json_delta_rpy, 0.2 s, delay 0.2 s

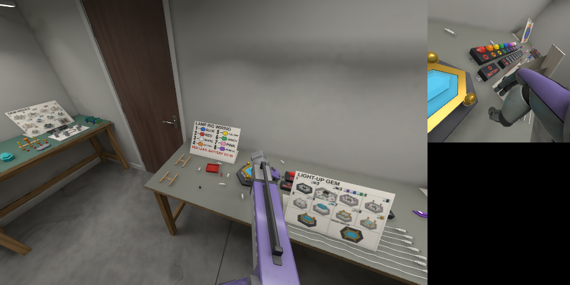R 561 -328 984, 0 0 -100, -26 -97 0, 35, tips 14 22 122, 24 72 123, 6 72 123, -9 32 79, -18 32 70. Base. Camera 42 151 1703, 80 -17 -57, -21 -98 0

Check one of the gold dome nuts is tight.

{"arm": {"position": {"x": -0.2, "y": 0.4, "z": -0.4}, "grip": 0.38}}
